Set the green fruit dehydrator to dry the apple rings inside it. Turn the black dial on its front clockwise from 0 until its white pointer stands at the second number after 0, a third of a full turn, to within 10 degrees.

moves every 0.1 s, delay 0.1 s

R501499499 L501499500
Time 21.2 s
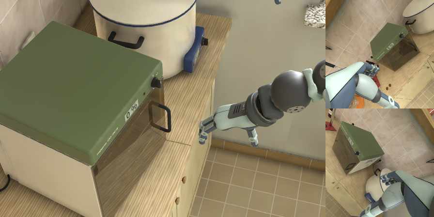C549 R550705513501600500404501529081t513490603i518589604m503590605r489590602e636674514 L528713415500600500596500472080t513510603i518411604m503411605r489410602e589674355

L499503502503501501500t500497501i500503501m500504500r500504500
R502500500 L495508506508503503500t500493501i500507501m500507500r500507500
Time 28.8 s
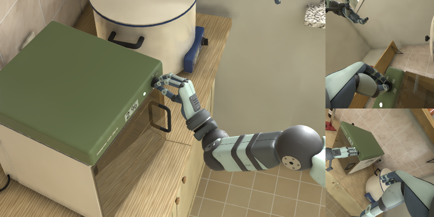C549 R550705514501600500404501529081t513490603i518589604m503590605r489590602e636674513 L492745484414505550483591461006t512472605i517454605m503454604r490459602e563720412

L501499499497500502500t500491497i500505498m500501500
L502499499492500504500t501486495i500508497m500502499
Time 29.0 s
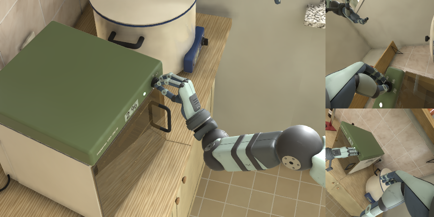C549 R550705514501600499404501529081t513490603i518589604m503590605r489590602e636674513 L492745484414505550482590460006t512472604i517453605m503454604r490459602e563720413

L502499499489500506500t502481493i499512495m500504498
L502499499488501506500
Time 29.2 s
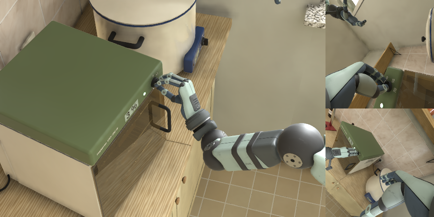C549 R550705514501600500404501529081t513490603i518589604m503590605r489590602e636674513 L492746484413505550478586453004t512471604i518454605m503455604r490459602e564718413

L502499499488501506500m500502499
L502498499488500506500e500496498
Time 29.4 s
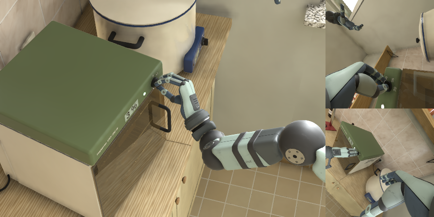C549 R550705514501600500404501529081t513490603i518589604m503590605r489590602e636674513 L492746484414505550474580446003t513471604i517454605m503455604r490459602e565717414

L502498499491500505500t500492497i500506498m500501499
L503498498t500500499i501500500m500499500e496502495
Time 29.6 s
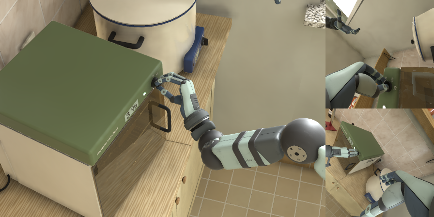C549 R550705514501600500404501529081t513490603i518589604m503590605r489590602e636674514 L492746484413506549471575441004t513471604i516454605m503455604r490459602e565716414

Lt500501500i500499500r500499500e496503494
L503499498
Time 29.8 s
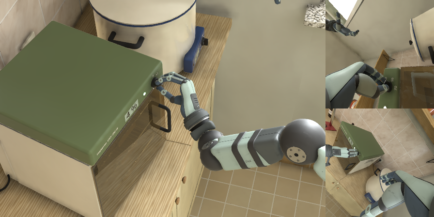C549 R550705514501600499404501529081t513490603i518589604m503590605r489590602e637674514 L493746484413505550470574440007t513473604i517453605m503455603r490459602e564716413

L506499496t500499500i500499500m500498500r500498500e497502495
L509499495t500500499i500498500m500498500r500497500e498499495
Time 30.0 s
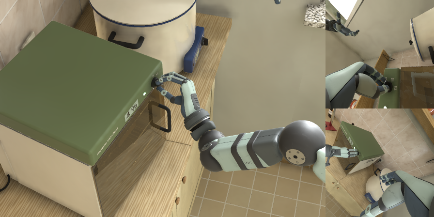C549 R550705514501600499404501529081t513490603i518589604m503590605r489590602e636674514 L493746484413505550470574440008t513474605i517453605m503454604r490458602e564716412

L515499491t500504500i500494500m500494501r500494500e500496498
L522499488t500508500i500489500m500490501r500487500e502494500
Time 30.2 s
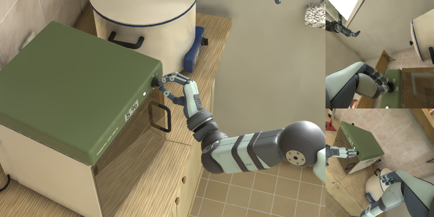C549 R550705514501600500404501529081t513490603i518589604m503590605r489590602e636674514 L496745482413505550470575440010t513474604i517451605m503452604r490455602e564715412

L525499486t500511500i501487500m500487501r500486500e502495500
L525501486t500511500i501487500m500486501r500484500e498498495
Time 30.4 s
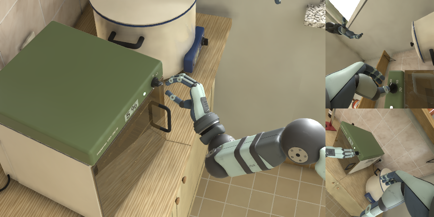C549 R550705514501600499404501529081t513490603i518589604m503590605r489590602e636674513 L501745479413505550470574440024t513480604i517443605m503444604r490446602e565713412

L524504485499499499500t500511500i501488500m500487501r500485500e484506470
L523503485t500512500i500489500m500488500r500485500e472515441
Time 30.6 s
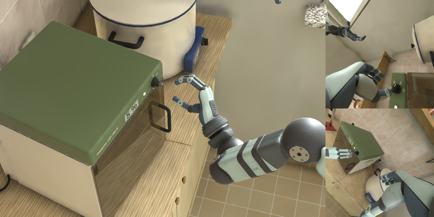C549 R551705514501600499404501529081t513490603i518589604m503590605r489590602e636674513 L506747477413507549471574439039t513487604i518435605m503436605r490437602e562713408

L522496484501500501500t500512500i500489500m500488500r500487500e475518439
L518494487t500512500i500489500m500488500r500488500e486515459
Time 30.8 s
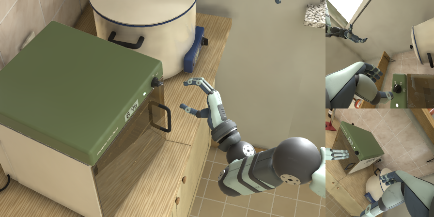C549 R550705514501600499404501529081t513490603i518589604m503590605r489590602e636674514 L510746473413507549472574440053t512494604i518428606m503429605r489428602e556717395

L515497492t500512500i500489500m500488500r500489500e493511476
L510498497t500511499i500490500m500489500r500489500e497507488
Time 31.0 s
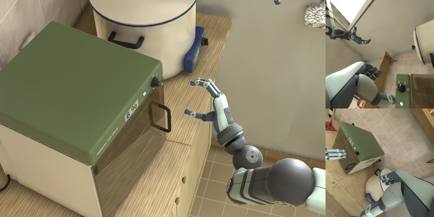C549 R550705513501600500404501529081t513490603i518589604m503590605r489590602e636674514 L513745471413506549471575440068t512502604i518421606m503421605r489421603e554718389

Lt500509499i500490499m500489500r500490500
Lr500493500
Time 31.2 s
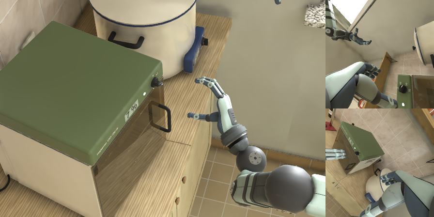C549 R550705514501600499404501529081t513490603i518589604m503590605r489590602e636674513 L514745472413506550471574440080t512508604i518414605m503414605r489414603e554719388

hold
hold
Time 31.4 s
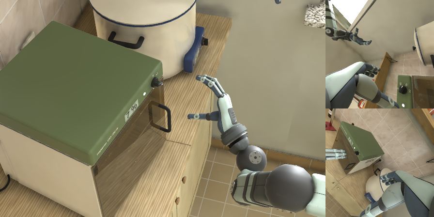C549 R550705514501600499404501529081t513490603i518589604m503590605r489590602e636674513 L514745472413506550471575440080t512510603i518413605m503410605r489410603e554719388

hold
L502499498
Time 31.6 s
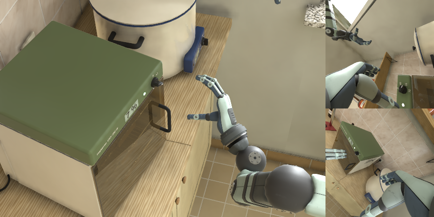C549 R550705514501600500404501529081t513490603i518589604m503590605r489590602e636674513 L514745471413506550471575440080t512510603i518413605m503410605r489410603e554719388

L503499497
hold
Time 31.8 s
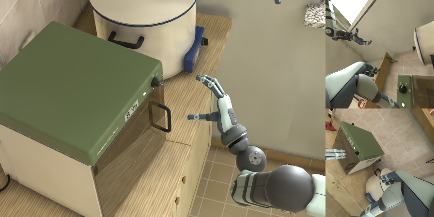C549 R550705514501600500404501529081t513490603i518589604m503590605r489590602e636674513 L514745471413506550471574440080t512510603i518413605m503410605r489410603e554719388

hold
hold
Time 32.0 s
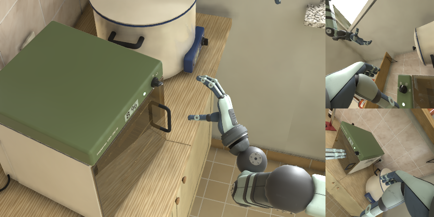C549 R550705514501600500404501529081t513490603i518589604m503590605r489590602e636674513 L514745471413506550471574440080t512510603i518413605m503410605r489410603e554719388

hold
hold
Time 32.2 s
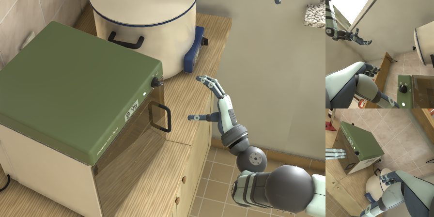C549 R550705514501600500404501529081t513490603i518589604m503590605r489590602e636674513 L514745471413506550471574440080t512510603i518413605m503410605r489410603e554719388

hold
hold
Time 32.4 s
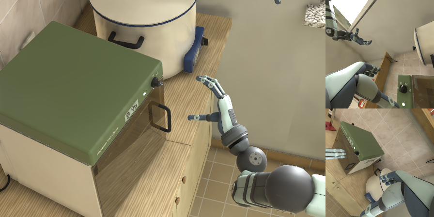C549 R550705514501600500404501529081t513490603i518589604m503590605r489590602e636674513 L514745471413506550471574440080t512510603i518413605m503410605r489410603e554719388

hold
hold
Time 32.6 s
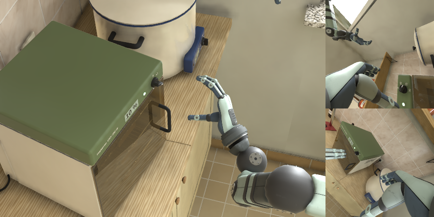C549 R550705514501600500404501529081t513490603i518589604m503590605r489590602e636674513 L514745471413506550471574440080t512510603i518413605m503410605r489410603e554719388

hold
hold
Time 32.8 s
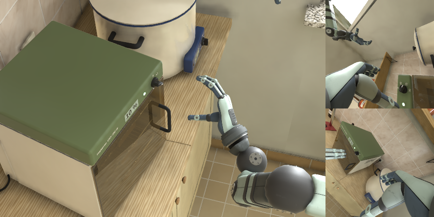C549 R550705514501600500404501529081t513490603i518589604m503590605r489590602e636674513 L514745471413506550471574440080t512510603i518413605m503410605r489410603e554719388

hold
hold
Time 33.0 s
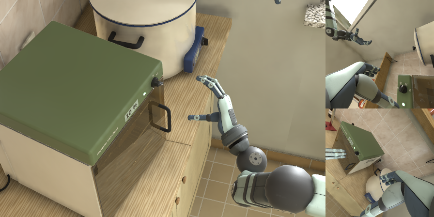C549 R550705514501600500404501529081t513490603i518589604m503590605r489590602e636674513 L514745471413506550471574440080t512510603i518413605m503410605r489410603e554719388

hold
hold
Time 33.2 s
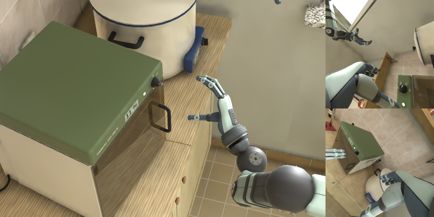C549 R550705514501600500404501529081t513490603i518589604m503590605r489590602e636674513 L514745471413506550471574440080t512510603i518413605m503410605r489410603e554719388

done
